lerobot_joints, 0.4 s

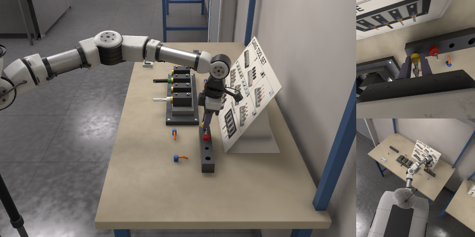R joints -12 98 106 54 72 91 -14, 861 -144 933, -15 6 -99, -43 -90 1, 23. Torso joints 676. Base. Camera 375 -948 1610, 35 74 -57, 90 -43 0
{"j1.pos": -12.4, "j2.pos": 97.5, "j3.pos": 105.5, "j4.pos": 54.1, "j5.pos": 72.0, "j6.pos": 91.0, "j7.pos": -14.1, "grip.pos": 21, "t1.pos": 675.9, "forward.pos": 0.0, "left.pos": 0.0, "turn_left.pos": 0.0}

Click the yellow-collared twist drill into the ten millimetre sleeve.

{"j1.pos": -14.5, "j2.pos": 101.4, "j3.pos": 103.3, "j4.pos": 56.8, "j5.pos": 70.6, "j6.pos": 92.6, "j7.pos": -14.8, "grip.pos": 0, "t1.pos": 675.9, "forward.pos": 0.0, "left.pos": 0.0, "turn_left.pos": 0.0}
